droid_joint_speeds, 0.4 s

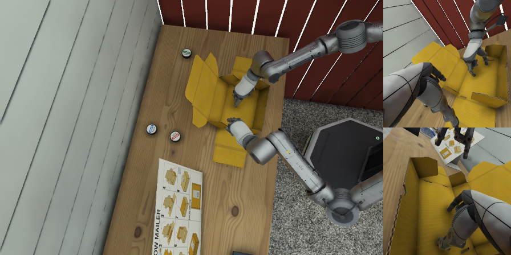R joints 62 -2 -58 40 68 -45 -26, 712 155 17, 0 0 -100, 39 92 0, 48, tips 11 7 133, 16 94 135, 7 47 80, -11 43 71. L joints 18 42 -10 103 54 -59 -9, 668 350 136, 21 -12 -97, -84 49 -24, 67, tips 9 6 134, 16 -107 136, 7 -47 80, -11 -44 71. Torso joints 781. Base. Camera 570 771 1388, 21 -27 -94, -89 -44 -7

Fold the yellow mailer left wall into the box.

[0.00, 0.00, 0.00, 0.01, 0.00, 0.00, 0.01, 0.68, 0.000, 0.000, 0.000, 0.000, 0.000, 0.000, 0.000, 0.000, 0.000, 0.000, 0.000, 0.000, 0.00, 0.12, 0.07, -0.11, 0.32, -0.07, -0.30, 0.39, 0.004, 0.003, -0.003, 0.001, -0.010, -0.005, 0.000, 0.000, 0.003, 0.000, 0.002, 0.002, -0.001, 0.000, 0.000, 0.000]
